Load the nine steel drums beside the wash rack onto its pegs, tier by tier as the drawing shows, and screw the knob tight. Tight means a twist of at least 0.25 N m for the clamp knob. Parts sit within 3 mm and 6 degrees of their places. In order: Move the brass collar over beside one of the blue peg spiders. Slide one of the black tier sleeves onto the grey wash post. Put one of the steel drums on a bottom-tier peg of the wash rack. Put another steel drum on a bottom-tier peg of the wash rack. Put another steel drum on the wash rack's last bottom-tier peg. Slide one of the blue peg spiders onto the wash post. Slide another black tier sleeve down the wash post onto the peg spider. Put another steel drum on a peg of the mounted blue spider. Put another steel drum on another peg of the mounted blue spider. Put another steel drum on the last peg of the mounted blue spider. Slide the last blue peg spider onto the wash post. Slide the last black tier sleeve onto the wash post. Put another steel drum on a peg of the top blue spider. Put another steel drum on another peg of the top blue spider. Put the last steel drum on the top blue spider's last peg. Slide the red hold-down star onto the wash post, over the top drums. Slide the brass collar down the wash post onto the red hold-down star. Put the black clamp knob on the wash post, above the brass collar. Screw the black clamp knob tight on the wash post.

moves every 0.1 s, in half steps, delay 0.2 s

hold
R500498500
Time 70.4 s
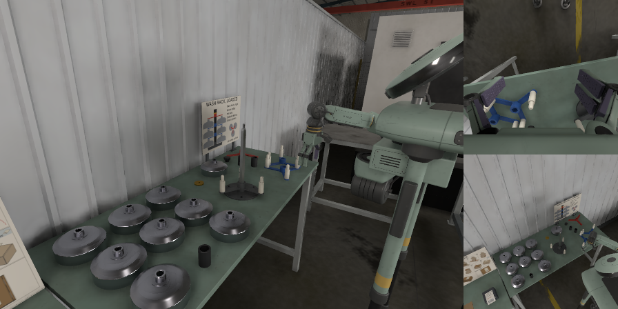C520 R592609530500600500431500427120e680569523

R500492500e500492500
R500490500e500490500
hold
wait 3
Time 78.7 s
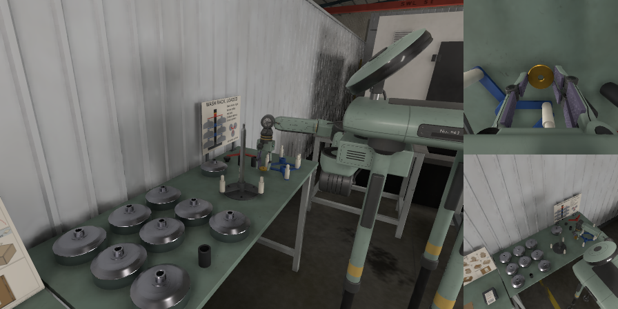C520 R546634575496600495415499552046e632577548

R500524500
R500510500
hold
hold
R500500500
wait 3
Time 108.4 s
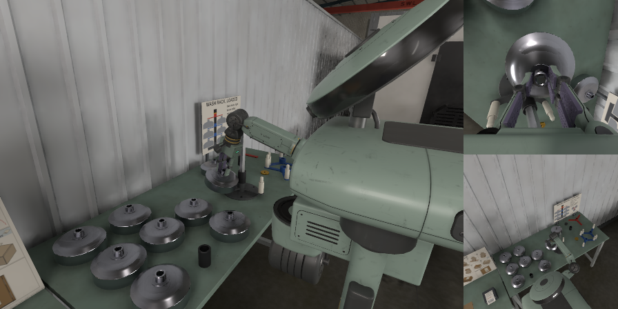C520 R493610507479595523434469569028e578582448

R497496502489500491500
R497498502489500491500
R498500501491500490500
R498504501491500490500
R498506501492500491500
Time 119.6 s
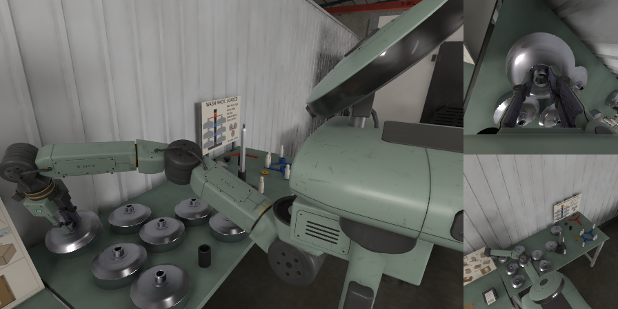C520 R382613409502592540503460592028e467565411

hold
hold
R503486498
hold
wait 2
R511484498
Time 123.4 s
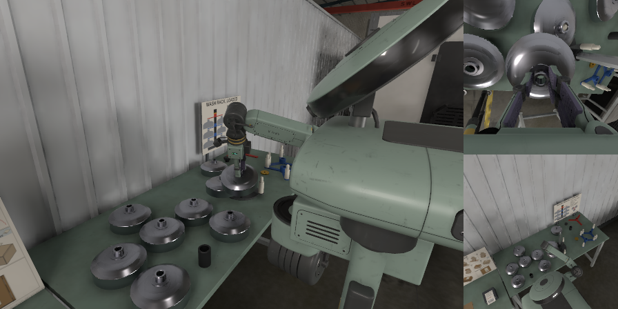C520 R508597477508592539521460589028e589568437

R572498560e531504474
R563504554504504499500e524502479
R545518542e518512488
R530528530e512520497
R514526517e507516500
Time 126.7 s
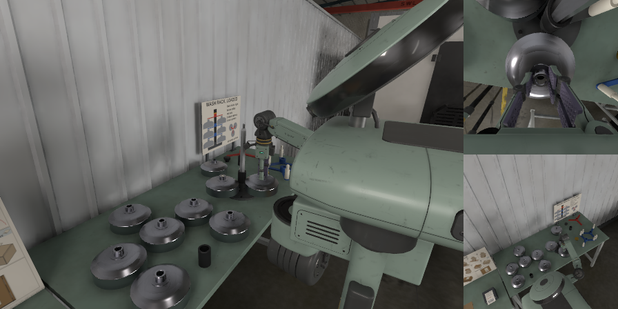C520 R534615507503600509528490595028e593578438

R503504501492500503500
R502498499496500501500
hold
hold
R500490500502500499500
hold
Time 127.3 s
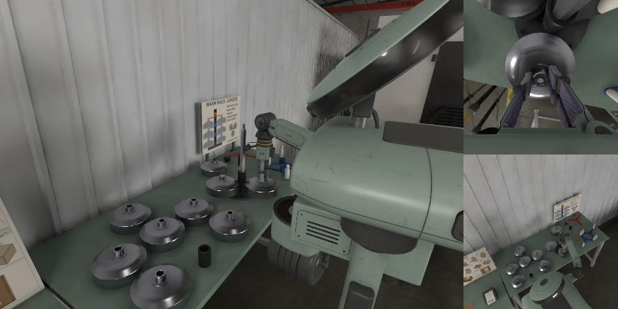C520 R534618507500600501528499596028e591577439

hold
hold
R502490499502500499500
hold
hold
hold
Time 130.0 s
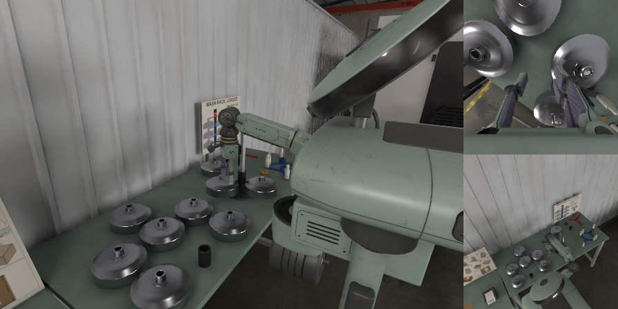C520 R495609483500600500470500595048e574572447

R389502432498454501500
R389502432498454501500
R386500432500452500500
R386500432501452502500
R390502434499454503500
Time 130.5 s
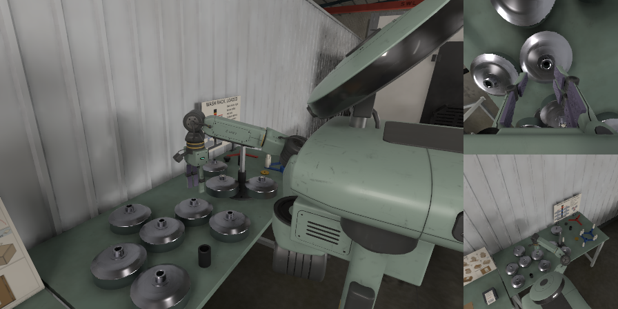C520 R465610465501600500433500574048e552572454

R390502434498454501500
R389502432500452500500
R389502432501452502500
R388502431499452503500
R388502434499454503500
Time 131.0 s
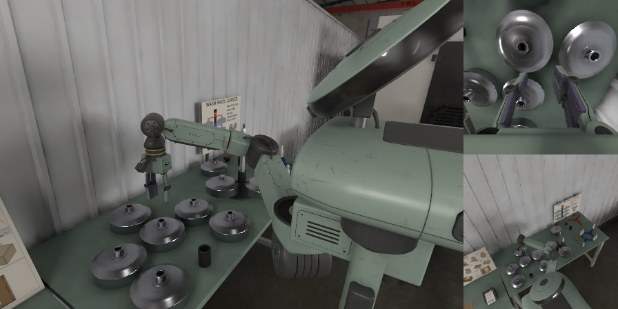C520 R435610447501600500408501538048e522572453

R388502434501454502500
R391502436501454502500
R406502443501460502500
R420502453501466502500
R442500467501476502500
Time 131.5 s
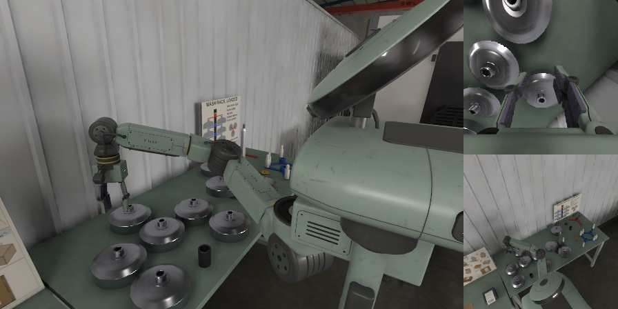C520 R408611430501600499400501500048e491573441

R463500481502486503500
R484500494501494504500
hold
R501500502500500500500
hold
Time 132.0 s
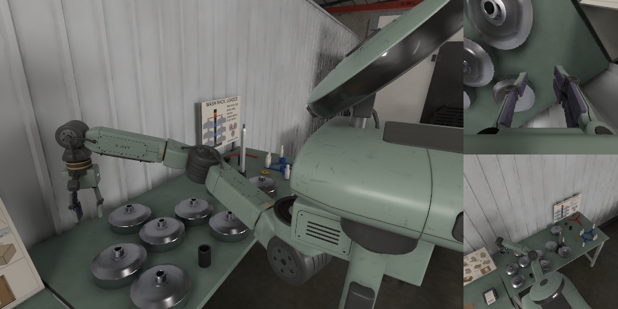C520 R392611420501600500403501476048e478574430

hold
hold
hold
R499500503
hold
hold
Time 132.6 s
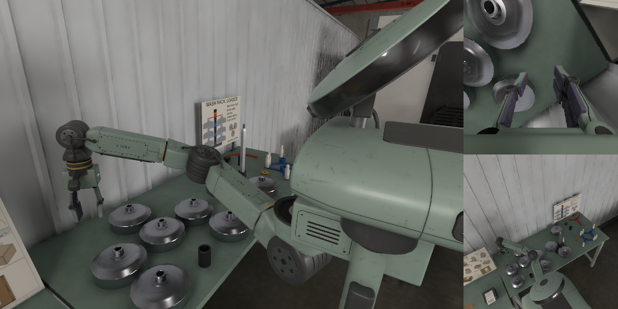C520 R392611420500600500403500476048e478574430

hold
B499499500
B497495500
B495489500
B493484500
B490479499
B487475499
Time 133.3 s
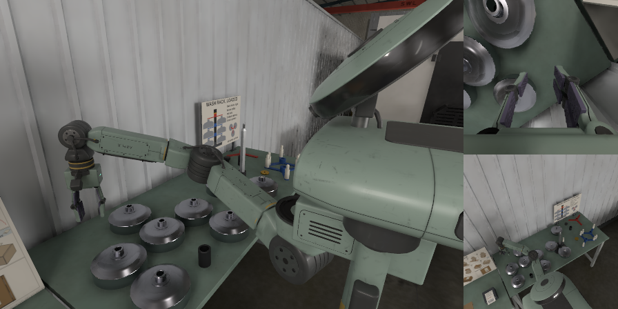C520 R394611421500600500403500476048e480574432

B485470499
B483467500
B482463500
B481461499
B480459499
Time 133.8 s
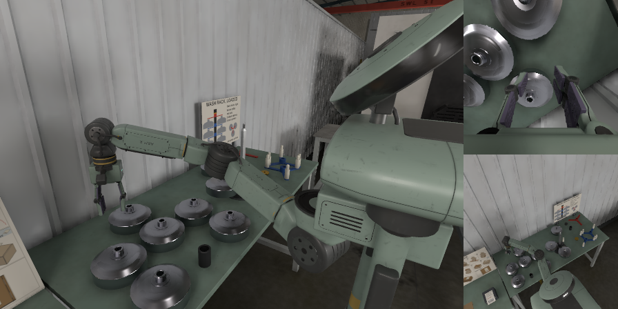C520 R407611430500600500403500476048e494574440

B479458499
B478456499
B478456499
B478457499
B479458499
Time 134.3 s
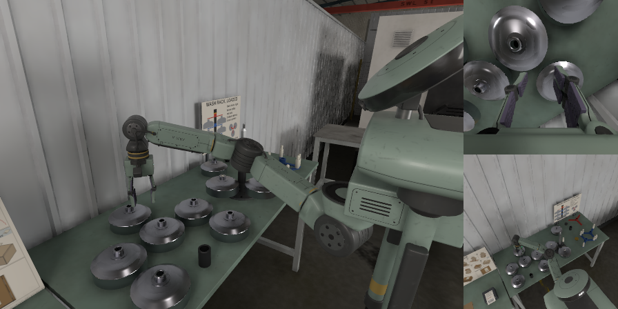C520 R426611443500600500403500476048e515574454

B481460499
B482462500
B483466500
B484468499
R500500500 B486473499
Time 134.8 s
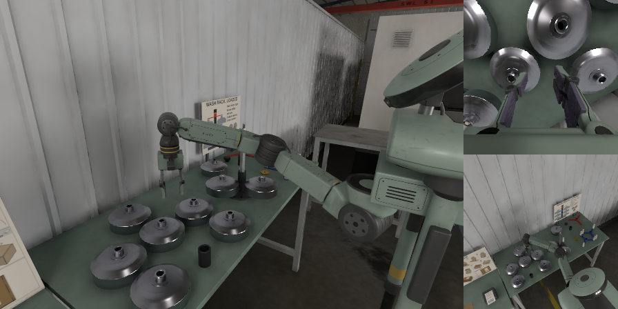C520 R449611458500600500403500477048e536574467

B488477500
B491482500
B494487500
B496492500
hold
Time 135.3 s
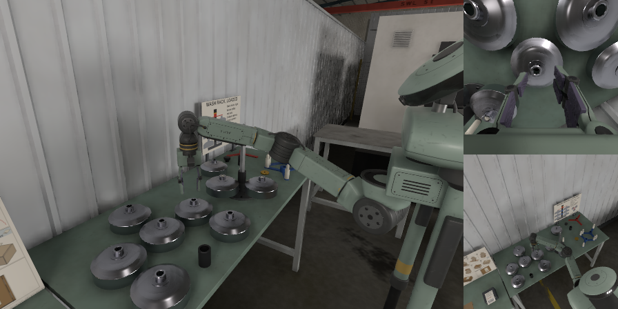C520 R463611466500600500403500477048e549574476

hold
hold
hold
hold
R499504503
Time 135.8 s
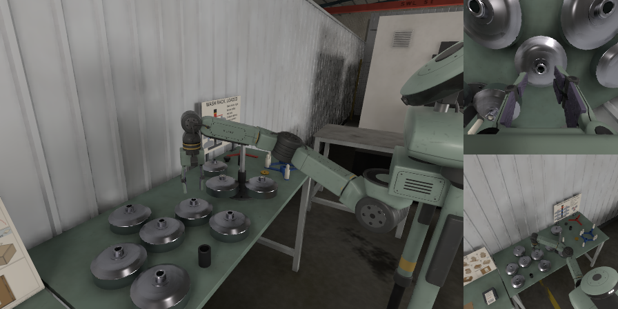C520 R465611467500600500403500477048e551574477

R498512504
R499520503
R501524502
R500518500
hold
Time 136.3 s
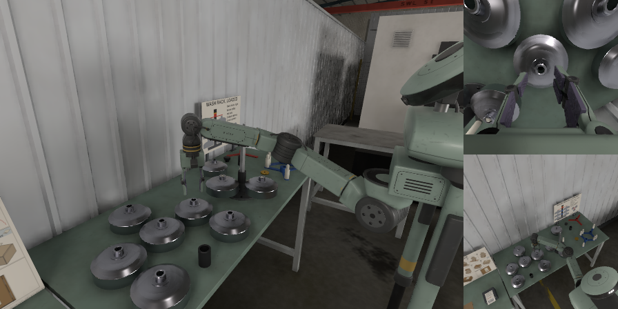C520 R465614468500600500403500477048e551575477

hold
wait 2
R500510500
R500522500
R501534502
R500542500
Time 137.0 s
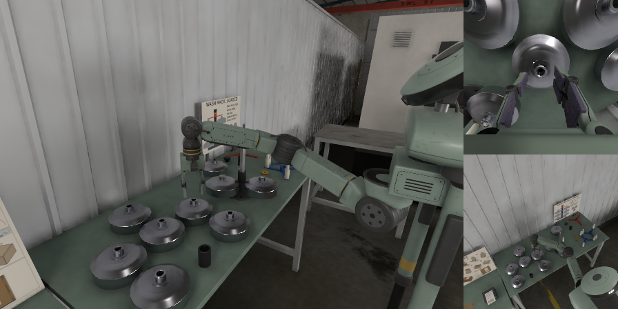C520 R464616468500600500403500477048e551576478

R500538500
R500528500
R500512500
hold
hold
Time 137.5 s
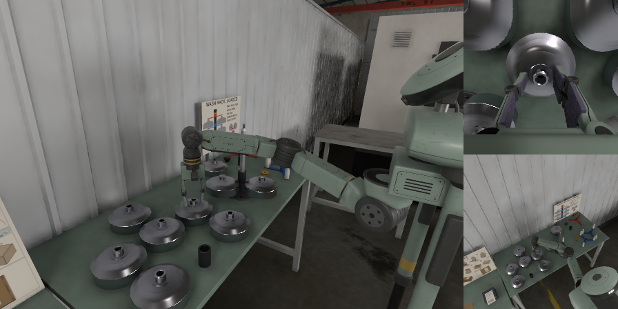C520 R465626468500600500403500477049e552581480

R500500500498500501467
hold
hold
hold
hold
hold
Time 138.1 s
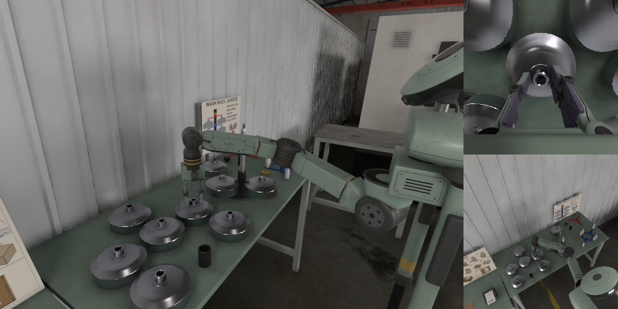C520 R465626468500600499403500477038e553581481

hold
hold
R498502501501496502500
R498502501501484502500
R498502501500472500500
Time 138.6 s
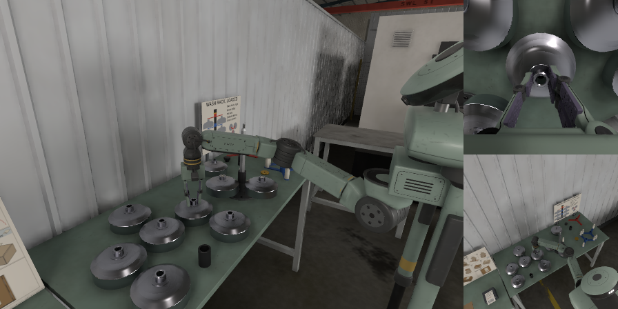C520 R465626468500600499403500477028e553581481

R500502500500464500500
R500500500500464500500
R501498502499476503500
R504496502497488507500
R508490504493496512500
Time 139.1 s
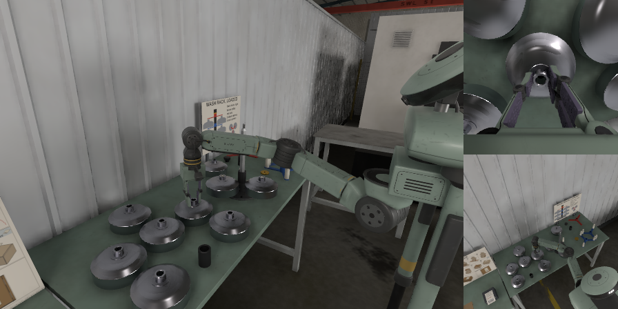C520 R464626468500600500410500457028e552581481

R513484508490500517500
R518480509486500526500
R522478512482500531500
R524478515482500531500
R522480514483502528500
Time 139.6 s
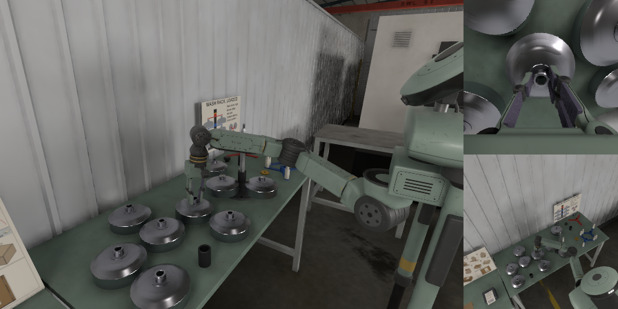C520 R467624469488599494413487452028e561583488

R518482512485502524500
R516480509489500519500
R511472505493500512500
R504462502
R503456501498500504500
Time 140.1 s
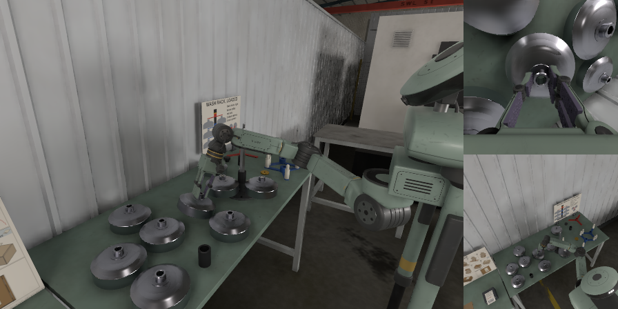C520 R472620472467593482419462455028e577590498

R504454499
R504466499
R503478501498500504500
R503490501
hold
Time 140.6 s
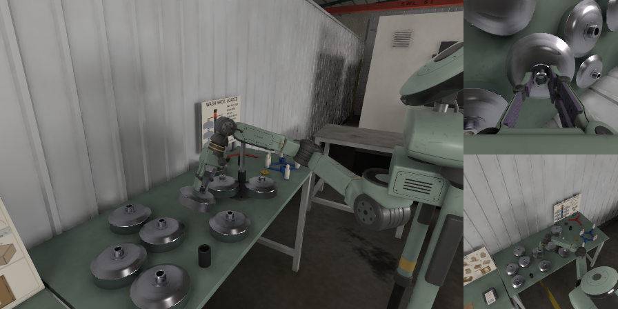C520 R472613473465592481420460456028e578587498

hold
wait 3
R503488498
hold
hold
hold
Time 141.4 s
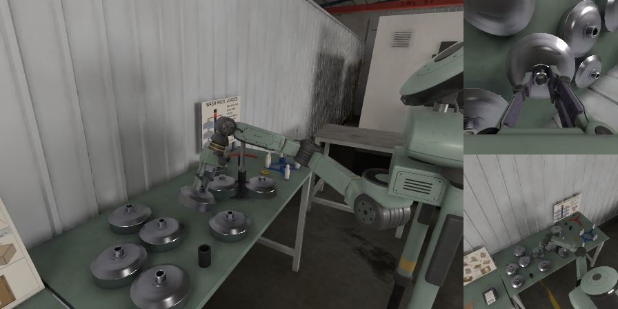C520 R472613472465591480420460456028e578587498

R502480506
R501470516499502503500
R499450530
R497436546499504503500
R494420559499506503500
R497414570501506504500
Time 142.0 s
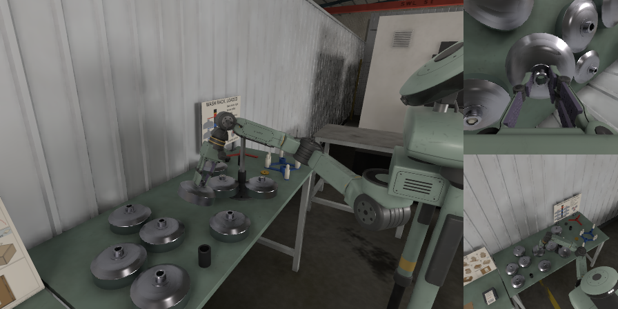C520 R472609476465591480419460457028e578585497

R502412578501506504500
R508420584499506503500
R514430589499506503500
R519442593501506504500
R528458599
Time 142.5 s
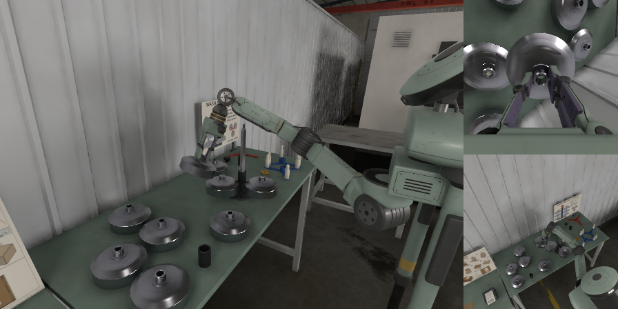C520 R472588497464591482417459461028e573574493

R537472601501504502500
R545488600501504502500
R553496597501504502500
R564506592501506502500
R573510583501508502500
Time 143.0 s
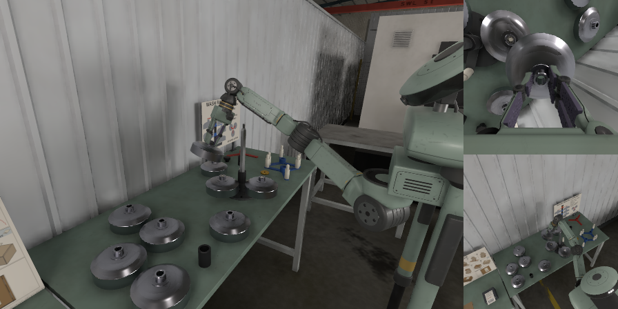C520 R480582523462591483417459463028e569568488

R584516571501510502500
R590520555499510503500
R597524540498510501500
R599524529498512501500
R594528521498512501500
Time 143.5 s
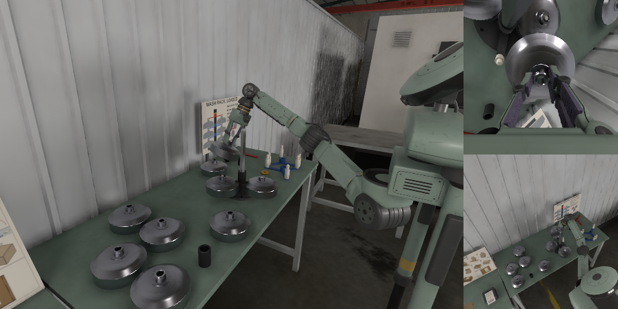C520 R501589543461591487414459470028e583572496

R583532519498510501500
R552540513498508504500
R522544507
R501534502
R496518501498500501500
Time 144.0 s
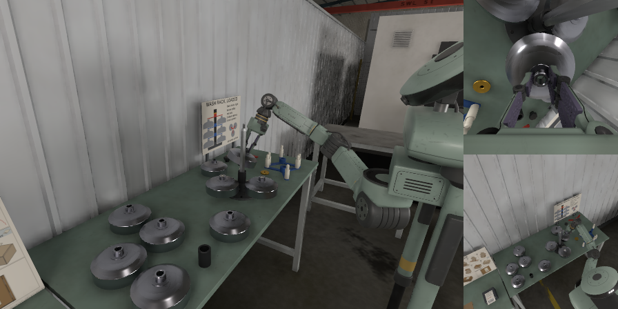C520 R520601548459591491412458479028e609582503

R497504499
hold
hold
hold
R502488499
R502488499501500502500
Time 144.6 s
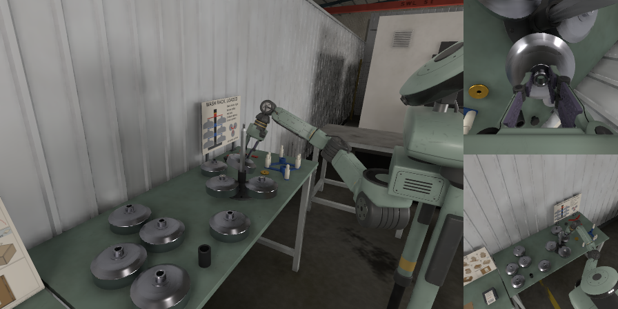C520 R519606548460591490411459479028e610586504

hold
hold
R502492499
R499496496500500500500
R496502493501500494500
R492504491503500491500
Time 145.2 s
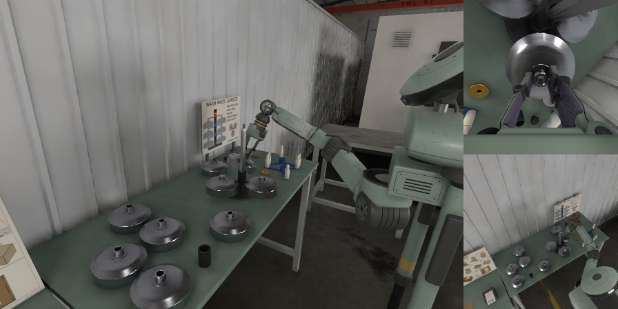C520 R519606548460591490411459479028e610586504

R491506490504500488500
R491506490503500486500
R493502493503500486500
R495500496504500488500
R497496495505500487500
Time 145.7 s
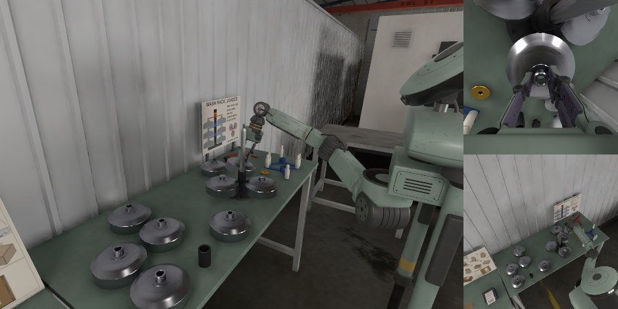C520 R516610546469595492408468478028e605584504

R497498495504500485500
R497498495504500485500
R498500497503500486500
R497504499503500486500
R499506498503500486500
